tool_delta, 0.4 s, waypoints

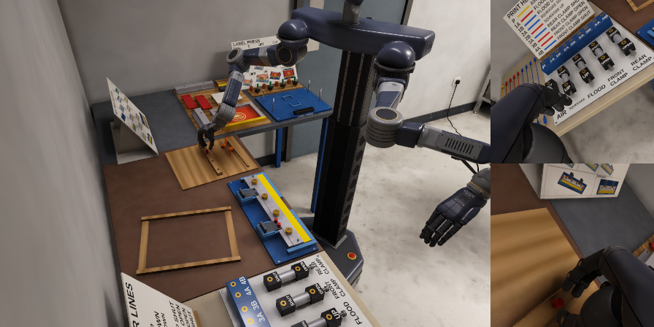R -188 946 1398, 0 100 0, -80 1 60, 22, tips 15 28 124, 24 65 126, 6 65 125, -10 40 66, -22 39 60. L 529 740 677, 0 100 0, 91 0 42, 96, tips 15 12 123, 21 -106 124, 4 -106 125, -13 -107 122, -28 -104 102. Base. Camera 1014, -1 60 80, 100 1 0

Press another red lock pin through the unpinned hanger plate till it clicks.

R501499525500500501501t501500500i500500500m500500500l500500500 L500500500
